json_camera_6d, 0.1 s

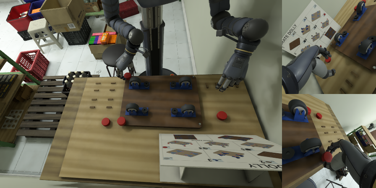R -78 -107 817, 10 50 86, -81 55 -22, 34, tips 16 22 125, 24 70 125, 6 71 125, -10 43 56, -22 42 51. L 357 -52 632, 10 50 86, 48 -78 40, 46, tips 16 -16 124, 24 -77 126, 6 -78 126, -10 -40 66, -21 -39 60. Camera 1548, -11 -50 -86
{"right": {"position": [-0.078, -0.107, 0.817], "rotation": [0.582, 0.674, -0.455, -0.807, 0.548, -0.221], "gripper": 0.034, "thumb": [0.016, 0.022, 0.125], "index": [0.024, 0.070, 0.125], "middle": [0.006, 0.071, 0.125], "ring": [-0.010, 0.043, 0.056], "little": [-0.022, 0.042, 0.051]}, "left": {"position": [0.357, -0.052, 0.632], "rotation": [-0.873, -0.370, 0.319, 0.477, -0.783, 0.398], "gripper": 0.046, "thumb": [0.016, -0.016, 0.124], "index": [0.024, -0.077, 0.126], "middle": [0.006, -0.078, 0.126], "ring": [-0.010, -0.040, 0.066], "little": [-0.021, -0.039, 0.060]}}

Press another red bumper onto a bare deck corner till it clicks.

{"right": {"position": [-0.077, -0.105, 0.823], "rotation": [0.583, 0.673, -0.456, -0.806, 0.549, -0.221], "gripper": 0.019, "thumb": [0.018, 0.039, 0.121], "index": [0.023, 0.061, 0.123], "middle": [0.006, 0.064, 0.123], "ring": [-0.011, 0.043, 0.056], "little": [-0.022, 0.042, 0.050]}, "left": {"position": [0.357, -0.052, 0.632], "rotation": [-0.873, -0.370, 0.319, 0.478, -0.783, 0.398], "gripper": 0.046, "thumb": [0.016, -0.016, 0.124], "index": [0.025, -0.078, 0.125], "middle": [0.006, -0.078, 0.126], "ring": [-0.010, -0.041, 0.066], "little": [-0.021, -0.039, 0.060]}}
